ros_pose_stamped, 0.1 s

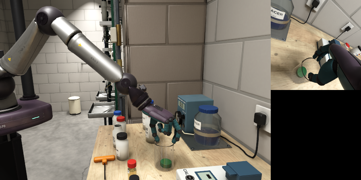R 652 316 108, 10 4 -99, 92 37 10, 44, tips 15 18 124, 24 77 125, 6 77 125, -10 41 59, -22 40 54. Camera 956 -213 406, -62 76 -20, 77 63 -2
pose: {position: {x: 0.6523, y: 0.3156, z: 0.1083}, orientation: {x: 0.559, y: 0.828, z: 0.043, w: 0.029}}
gripper: {position: 0.0436}
thumb: {thumb_x: 0.0153, thumb_y: 0.0182, thumb_z: 0.1241}
index: {index_x: 0.0240, index_y: 0.0769, index_z: 0.1252}
middle: {middle_x: 0.0061, middle_y: 0.0766, middle_z: 0.1253}
ring: {ring_x: -0.0100, ring_y: 0.0406, ring_z: 0.0591}
little: {little_x: -0.0221, little_y: 0.0399, little_z: 0.0545}

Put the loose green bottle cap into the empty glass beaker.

pose: {position: {x: 0.6519, y: 0.3151, z: 0.1192}, orientation: {x: 0.559, y: 0.828, z: 0.043, w: 0.029}}
gripper: {position: 0.0457}
thumb: {thumb_x: 0.0153, thumb_y: 0.0161, thumb_z: 0.1241}
index: {index_x: 0.0239, index_y: 0.0765, index_z: 0.1252}
middle: {middle_x: 0.0061, middle_y: 0.0776, middle_z: 0.1253}
ring: {ring_x: -0.0099, ring_y: 0.0416, ring_z: 0.0641}
little: {little_x: -0.0211, little_y: 0.0379, little_z: 0.0575}
